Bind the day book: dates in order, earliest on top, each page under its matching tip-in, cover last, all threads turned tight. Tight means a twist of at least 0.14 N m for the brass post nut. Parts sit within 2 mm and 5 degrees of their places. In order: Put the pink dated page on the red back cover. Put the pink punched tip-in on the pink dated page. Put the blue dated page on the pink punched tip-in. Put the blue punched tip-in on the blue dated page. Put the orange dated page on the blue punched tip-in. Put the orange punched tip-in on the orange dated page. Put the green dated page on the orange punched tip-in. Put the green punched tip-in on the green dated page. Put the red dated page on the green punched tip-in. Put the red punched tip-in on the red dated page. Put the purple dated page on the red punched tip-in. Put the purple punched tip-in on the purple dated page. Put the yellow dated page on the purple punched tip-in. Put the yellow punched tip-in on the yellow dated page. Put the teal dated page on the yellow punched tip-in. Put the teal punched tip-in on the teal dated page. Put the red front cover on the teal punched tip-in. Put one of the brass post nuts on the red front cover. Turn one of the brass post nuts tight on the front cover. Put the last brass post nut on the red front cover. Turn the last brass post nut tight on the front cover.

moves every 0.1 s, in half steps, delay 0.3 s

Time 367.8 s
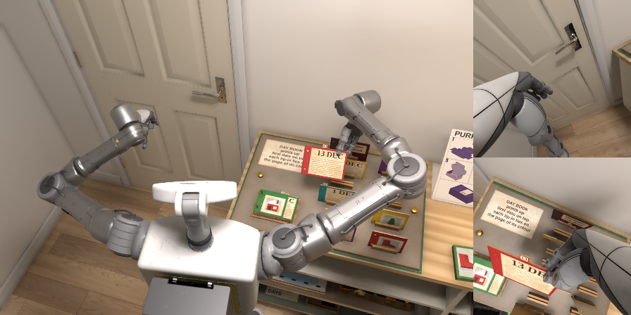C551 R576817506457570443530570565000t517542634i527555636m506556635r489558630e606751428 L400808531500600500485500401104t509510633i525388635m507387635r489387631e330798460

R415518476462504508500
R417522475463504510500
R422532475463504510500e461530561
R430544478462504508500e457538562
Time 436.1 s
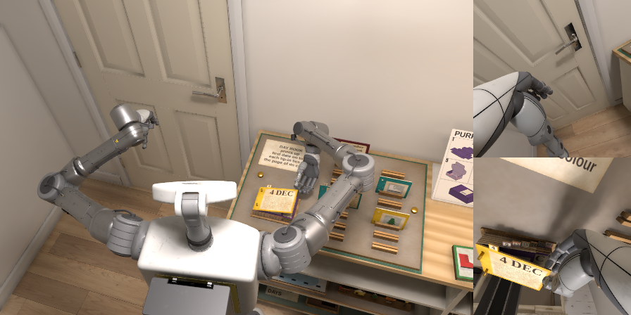C551 R542854496449513415532595495016t516534634i525567635m506567635r489567631e584788461 L400808531500600500485500401104t509510633i525388635m507387635r489387631e330798460

R513416484538494497500
R524428481537494495500
R538440477537494495500
R557456471536494497500
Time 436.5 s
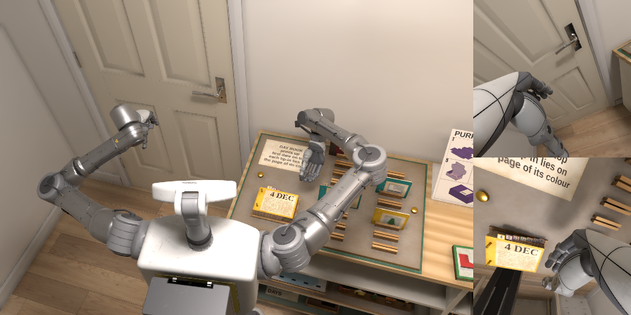C551 R545839498452531418535593515017t516534634i525567635m506567635r489568631e590774457 L399808531500600500485500401104t509510633i525388635m507387635r489387631e330798460

R575468463536494497500
R591482458535496496500
R598490455535496496500
R602494454533494496500
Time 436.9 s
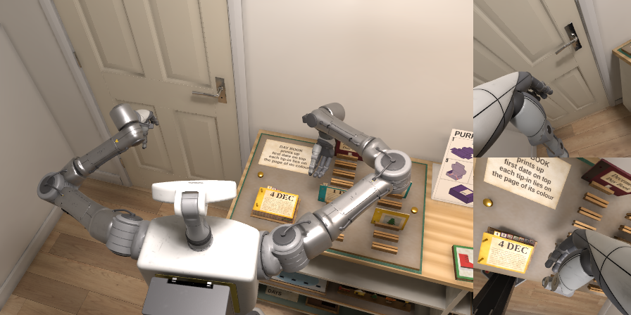C551 R555829494457554427536584541017t516534634i525567635m506567635r489568631e601762441 L399808531500600500485500401104t509510633i525388635m507387635r489387631e330798460

R602496454533494496500
R602498454535494496500
R602498454534494494500
R604498453534496494500
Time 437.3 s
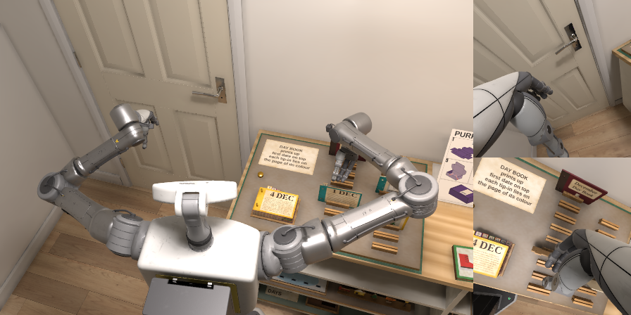C551 R573828486461570440536572559017t516534634i525567635m506567635r489568631e612758417 L400808531500600500485500401104t509510633i525388635m507387635r489387631e330798460

R602498454533496496500
R601498452533494496500
R599498453535494496500
R599500453535496496500
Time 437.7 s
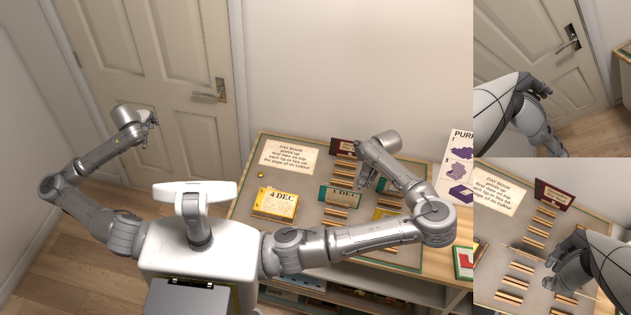C551 R597828477466585460536551578017t516534634i525567635m506567635r489568631e615753393 L400808531500600500485500401104t509510633i525388635m507387635r489387631e330798460

R599504451535496496500
R586518447535496496500
R573532447537494495500e485488454
R554548448534494494500e492502466
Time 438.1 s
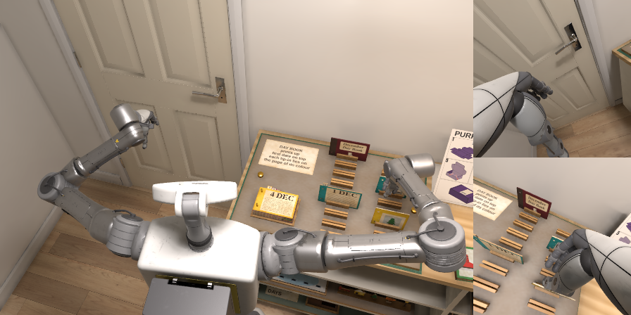C551 R619829469469593481533529590017t516534634i525567635m506567635r489568631e613746374 L400808531500600500485500401104t509510633i525388635m507387635r489387631e330798460

R537560454528496494500
R518566471516498497500
R506564489506500498500
R497552499
